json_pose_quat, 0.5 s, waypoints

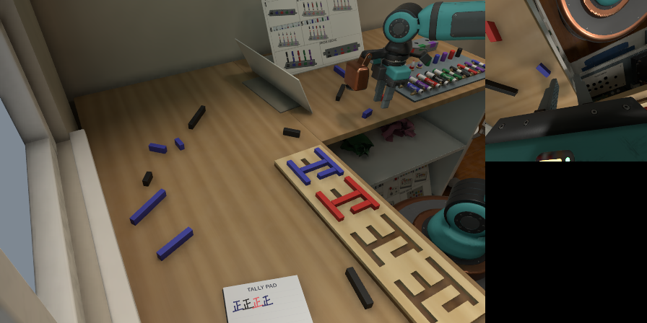R 399 49 92, 0 2 -100, -83 56 1, 30. Base. Camera 92 987 644, 51 -56 -66, -74 -67 -1
{"arm": {"position": [0.399, 0.049, 0.092], "rotation": [0.002, -0.470, 0.883, 0.008], "gripper": 0.030}, "base": [0.000, 0.000, 0.000]}

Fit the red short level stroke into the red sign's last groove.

{"arm": {"position": [0.445, -0.112, 0.062], "rotation": [-0.001, -0.424, 0.905, 0.000]}}
